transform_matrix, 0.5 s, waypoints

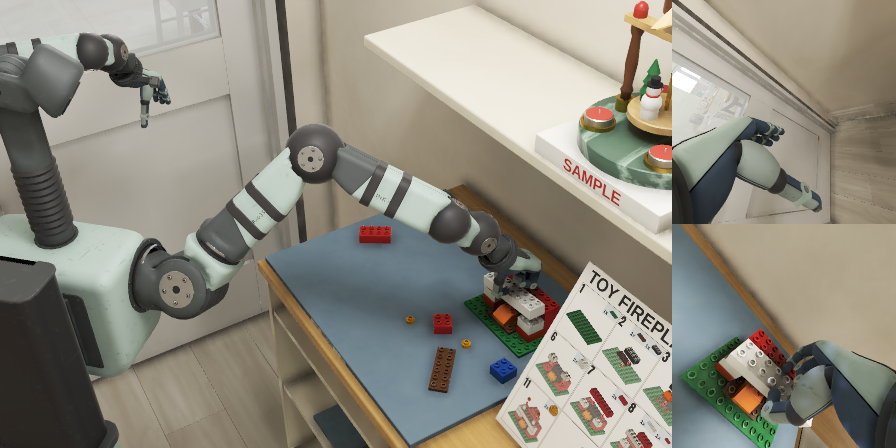R 294 -712 86, 0 -1 -100, 70 -72 0, 17, tips 14 18 91, 15 57 92, 5 38 53, -8 36 48. L 516 60 234, 0 0 -100, -100 0 0, 81, tips 13 10 103, 18 -89 104, 3 -89 105, -11 -90 102. Base. Camera -806 -761 1063, 75 25 -61, 28 -96 -5
right matrix: 0.718 0.696 -0.002 0.294 0.696 -0.718 -0.008 -0.712 -0.007 0.004 -1.000 0.086; gripper: 0.017; thumb: 0.014 0.018 0.091; index: 0.015 0.057 0.092; middle: 0.005 0.038 0.053; ring: -0.008 0.036 0.048
left matrix: 0.000 -1.000 -0.002 0.516 -1.000 0.000 0.001 0.060 -0.001 0.002 -1.000 0.234; gripper: 0.081; thumb: 0.013 0.010 0.103; index: 0.018 -0.089 0.104; middle: 0.003 -0.089 0.105; ring: -0.011 -0.090 0.102
base: 0.000 0.000 0.000

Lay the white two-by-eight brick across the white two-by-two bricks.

right matrix: 0.716 0.695 0.064 0.296 0.694 -0.719 0.046 -0.713 0.077 0.012 -0.997 0.087; gripper: 0.001; thumb: 0.014 0.024 0.089; index: 0.016 0.048 0.088; ring: -0.008 0.035 0.048
left matrix: 0.000 -1.000 -0.002 0.516 -1.000 0.000 0.002 0.059 -0.002 0.002 -1.000 0.234
base: 0.000 0.000 0.001
